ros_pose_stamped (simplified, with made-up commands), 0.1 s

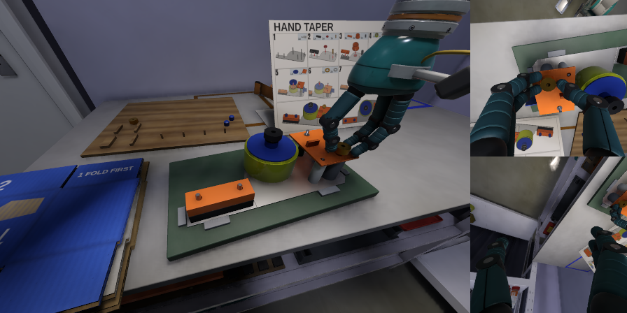R 344 -250 275, 32 -12 -94, 35 94 0, 126, tips 0 -75 146, 12 74 147, -12 74 147. L 465 -23 99, -4 5 -100, -56 83 6, 23, tips 0 22 146, 12 -18 147, -12 -18 146. Base. Head 28 40. Camera 183 40 255, 68 36 -64, 47 -88 0
right_pose: {position: {x: 0.3435, y: -0.2501, z: 0.2749}, orientation: {x: 0.175, y: 0.969, z: -0.033, w: 0.169}}
right_gripper: {position: 0.1261}
right_thumb: {thumb_x: 0.0000, thumb_y: -0.0749, thumb_z: 0.1456}
right_index: {index_x: 0.0115, index_y: 0.0736, index_z: 0.1467}
right_middle: {middle_x: -0.0115, middle_y: 0.0736, middle_z: 0.1467}
left_pose: {position: {x: 0.4654, y: -0.0230, z: 0.0989}, orientation: {x: 0.291, y: -0.956, z: -0.029, w: 0.010}}
left_gripper: {position: 0.0229}
left_thumb: {thumb_x: 0.0000, thumb_y: 0.0216, thumb_z: 0.1459}
left_index: {index_x: 0.0115, index_y: -0.0184, index_z: 0.1470}
left_middle: {middle_x: -0.0115, middle_y: -0.0184, middle_z: 0.1463}
base: {forward: 0.0000, left: 0.0000, turn_left: 0.000}
head: {pan: 0.487, tilt: 0.697}

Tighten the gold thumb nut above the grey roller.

right_pose: {position: {x: 0.3436, y: -0.2502, z: 0.2750}, orientation: {x: 0.175, y: 0.969, z: -0.033, w: 0.169}}
left_pose: {position: {x: 0.4650, y: -0.0226, z: 0.0997}, orientation: {x: 0.435, y: -0.900, z: -0.027, w: 0.015}}
left_gripper: {position: 0.0264}
left_thumb: {thumb_x: 0.0000, thumb_y: 0.0228, thumb_z: 0.1459}
left_index: {index_x: 0.0115, index_y: -0.0213, index_z: 0.1470}
left_middle: {middle_x: -0.0115, middle_y: -0.0201, middle_z: 0.1463}
base: {forward: 0.0002, left: 0.0000, turn_left: 0.000}
head: {pan: 0.487, tilt: 0.696}
